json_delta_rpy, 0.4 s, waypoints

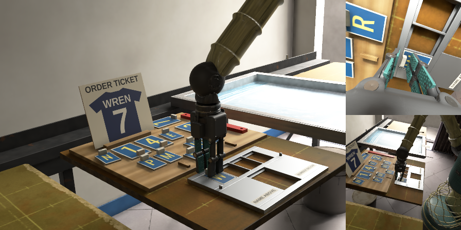R 691 -88 30, 0 0 -100, -90 43 0, 27. Base. Camera 412 830 471, 36 -88 -30, -93 -36 -5

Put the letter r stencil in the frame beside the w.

{"arm": {"position": {"x": 12.0, "y": -14.4, "z": 29.9}}, "base": {"forward": 0.1, "left": 0.0, "turn_left": 0.0}}
